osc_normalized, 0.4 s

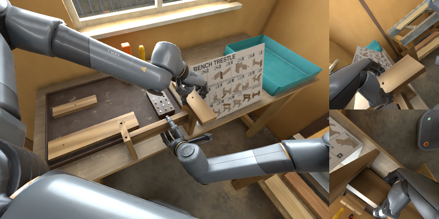R 442 100 944, 74 67 -1, 0 -1 -100, 63, tips 17 4 124, 27 84 125, 6 84 124, -16 85 121. L 509 28 1063, -1 -1 -100, -66 75 0, 53, tips 17 -13 124, 27 -83 125, 6 -83 125, -16 -84 121. Base. Camera 120 21 1498, 57 17 -80, 29 -96 0

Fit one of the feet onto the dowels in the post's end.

[0.000, 0.000, 0.000, 0.000, 0.000, 0.000, -0.01, 0.000, 0.000, 0.000, 0.000, 0.000, 0.000, 0.000, 0.000, 0.000, 0.000, 0.000, 0.000, -0.002, 0.000, -0.045, 0.000, 0.000, 0.000, 0.20, 0.000, 0.000, 0.000, 0.000, 0.000, 0.000, 0.000, 0.000, 0.000, 0.000, 0.000, 0.000, 0.000, 0.000, 0.000]
